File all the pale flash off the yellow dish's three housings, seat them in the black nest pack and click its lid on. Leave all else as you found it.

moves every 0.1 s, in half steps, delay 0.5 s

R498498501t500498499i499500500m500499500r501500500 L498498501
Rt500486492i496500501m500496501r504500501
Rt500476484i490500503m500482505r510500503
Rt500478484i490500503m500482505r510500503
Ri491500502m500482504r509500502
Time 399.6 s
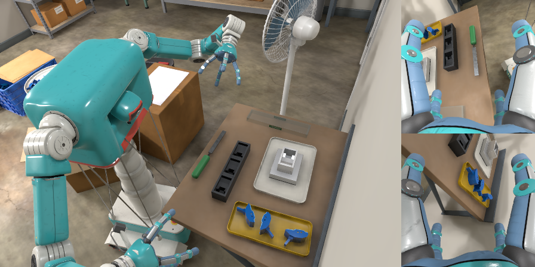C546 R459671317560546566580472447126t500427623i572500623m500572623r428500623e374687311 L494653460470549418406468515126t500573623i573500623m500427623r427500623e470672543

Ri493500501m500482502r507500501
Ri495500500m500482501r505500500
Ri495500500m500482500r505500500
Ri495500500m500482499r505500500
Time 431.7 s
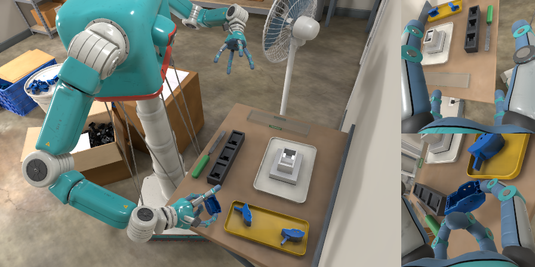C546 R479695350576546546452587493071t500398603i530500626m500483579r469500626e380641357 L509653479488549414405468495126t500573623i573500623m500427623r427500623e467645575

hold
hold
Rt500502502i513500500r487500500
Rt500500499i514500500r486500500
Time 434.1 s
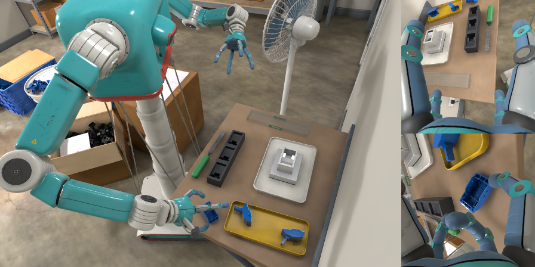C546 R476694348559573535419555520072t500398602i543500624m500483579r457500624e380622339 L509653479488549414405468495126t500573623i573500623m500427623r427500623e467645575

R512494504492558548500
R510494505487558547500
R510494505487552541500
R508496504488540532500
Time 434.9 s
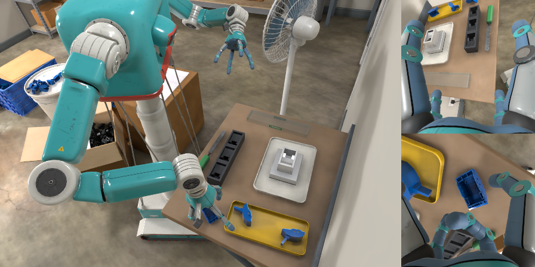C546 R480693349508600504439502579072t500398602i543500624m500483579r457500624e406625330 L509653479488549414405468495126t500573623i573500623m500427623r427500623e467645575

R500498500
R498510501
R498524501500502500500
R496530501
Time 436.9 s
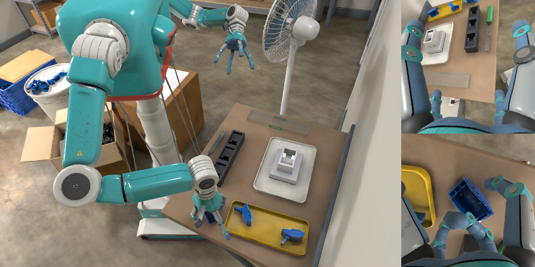C546 R480701350500600501449499586071t500398602i534500625m500483579r466500625e411631333 L509653479488549414405468495126t500573623i573500623m500427623r427500623e467645575

Ri487500497r513500497
hold
hold
Ri488500496
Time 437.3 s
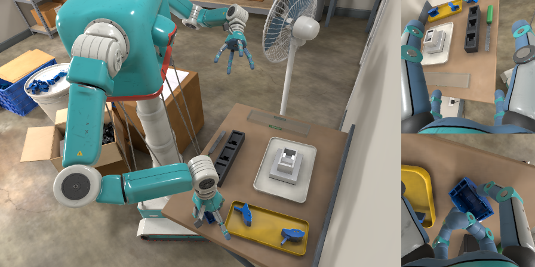C546 R480701350500600501449499586071t500398602i523500625m500483579r477500625e411631333 L509653479488549414405468495126t500573623i573500623m500427623r427500623e467645575

hold
R498484501
R501462502
R515444512496506501500
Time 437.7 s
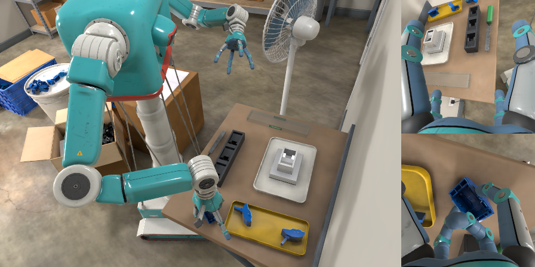C546 R480701350500600501449499586071t500398602i522500626m500483579r478500626e411631333 L509653479488549414405468495126t500573623i573500623m500427623r427500623e467645575

R534438524492514503500
R563446545489524504500
R587464564485532506500
R599474572481538505500e640532538
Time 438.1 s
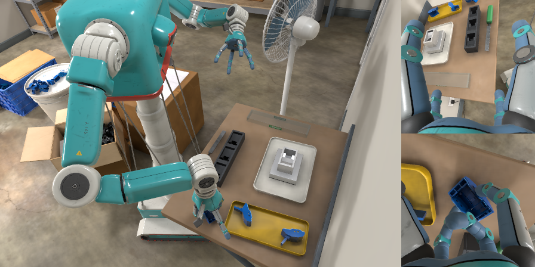C546 R480698350500600501449499586071t500398602i522500626m500483579r477500626e411629332 L509653479488549414405468495126t500573623i573500623m500427623r427500623e467645575

R600474576480538503500e651500534
R602474575480538503500e656474536
R602474574479538501500e652462549
R601474572478538499500e644454562
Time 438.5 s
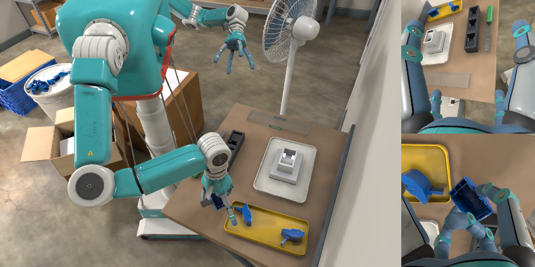C546 R492687359497600493464505593071t500398602i522500626m500483579r478500626e427634335 L509653479488549414405468495126t500573623i573500623m500427623r427500623e467645575

R600474576478538497500e639446577
R600472574477538496500e626448594
R601472572477536496500e606462615
R596474569479532495500
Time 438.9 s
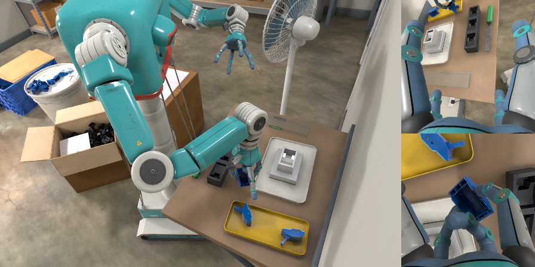C546 R511683372491598481487518597071t500398602i522500626m500483579r478500626e451632341 L509653479488549414405468495126t500573623i573500623m500427623r427500623e467645575

R585478565481530494500
R565484549483524495500
R543488531488516496500
R520492514494508496500
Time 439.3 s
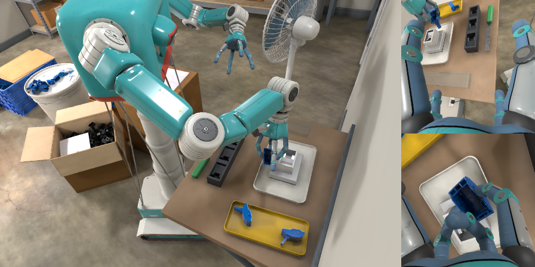C546 R532678388485593467514535593071t500398602i522500626m500483579r478500626e481622357 L509653479488549414405468495126t500573623i573500623m500427623r427500623e467645575

R506496504
hold
hold
R491500482510500503500
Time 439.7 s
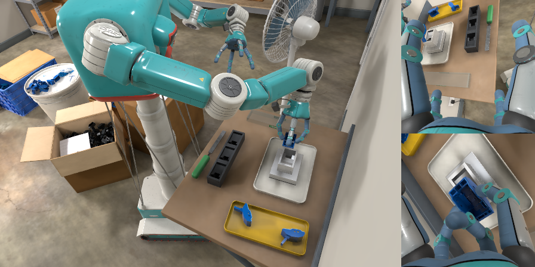C546 R550674400480588457534547582071t500398602i522500626m500483579r478500626e497614388 L509653479488549414405468495126t500573623i573500623m500427623r427500623e467645575

R484504463519502506500
R480508446529502509500
R477512444533500509500
R484522461524500506500
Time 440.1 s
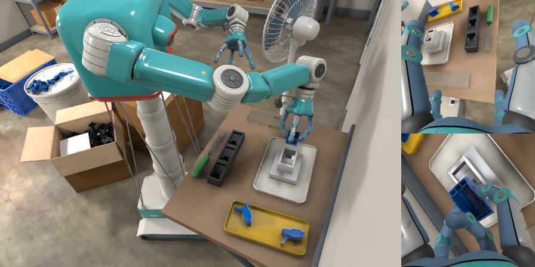C546 R551674401481588457535547581071t500398602i522500626m500483579r478500626e498614390 L509653479488549414405468495126t500573623i573500623m500427623r427500623e467645575

R491530482512500504500
R497528499
R499522504
R503514503
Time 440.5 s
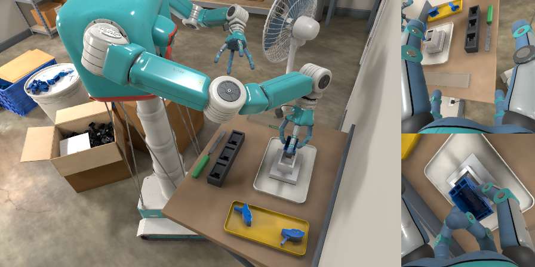C546 R548676393476593471534536587071t500398602i522500626m500483579r478500626e495615381 L509653479488549414405468495126t500573623i573500623m500427623r427500623e467645575

R504506501
R505500502499500498500
R504500501494500496500
R501502502488500490500
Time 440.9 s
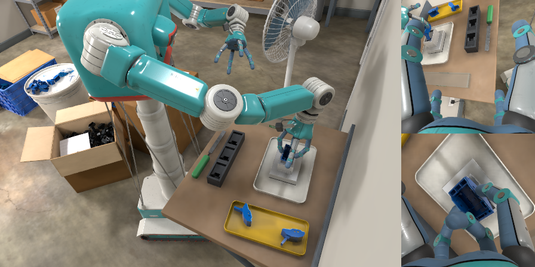C546 R546683390474594480533529590071t500398602i522500626m500483579r478500626e493618377 L509653479488549414405468495126t500573623i573500623m500427623r427500623e467645575

R496504508481500483500
R496506508477500485500
R496506508479498490500
R497508510484498497500
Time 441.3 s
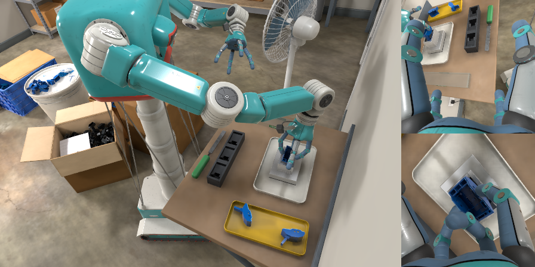C546 R548684390475594478533530589071t500398602i523500626m500483579r478500626e494618379 L509653479488549414405468495126t500573623i573500623m500427623r427500623e467645575

R498508507490500502500
R498502505494500502500
hold
hold
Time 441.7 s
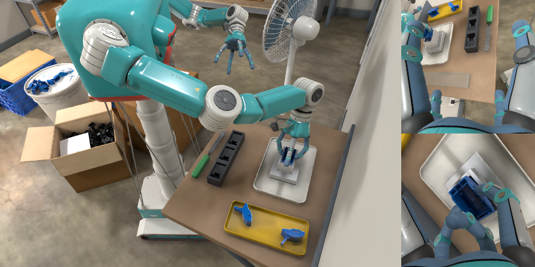C546 R547685391483592466536538585071t500398602i524500626m500483579r479500626e493620378 L509653479488549414405468495126t500573623i573500623m500427623r427500623e467645575

hold
Ri509500500r490500500
Ri510500500r491500500
Ri510500500r491500499
